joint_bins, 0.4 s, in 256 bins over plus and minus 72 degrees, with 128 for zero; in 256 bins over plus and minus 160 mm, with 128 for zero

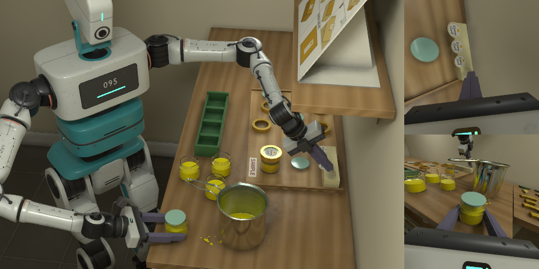R joints 54 47 -83 95 -39 18 -83, 511 -18 21, 32 88 -34, 94 -34 0, 67. L joints 92 53 -103 78 53 -70 -7, 644 490 88, 44 47 -77, 52 56 64, 0. Torso joints 371. Base. Camera 1497 -656 1290, -63 47 -61, 61 80 -1

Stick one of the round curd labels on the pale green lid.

128 128 128 128 128 128 128 107 131 129 130 132 129 123 128 0 128 128 128 128
